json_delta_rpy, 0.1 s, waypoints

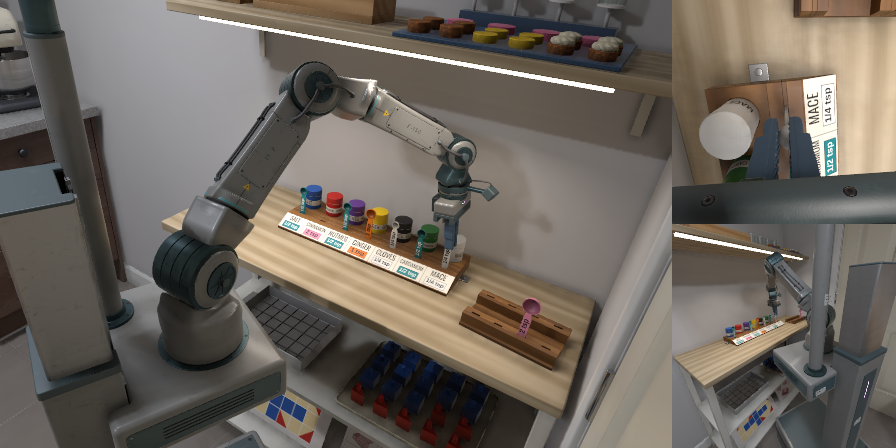R 650 -43 944, 4 -14 -99, -92 -39 1, 8. Base. Camera -134 -684 1544, 50 71 -50, 84 -55 6

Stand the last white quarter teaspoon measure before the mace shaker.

{"arm": {"position": {"x": 0.1, "y": 0.1, "z": -6.1}, "rotation": {"roll": 0.2, "pitch": -1.0, "yaw": 0.0}, "grip": 0.00}, "base": {"forward": 0.5, "left": 0.0, "turn_left": 0.1}}
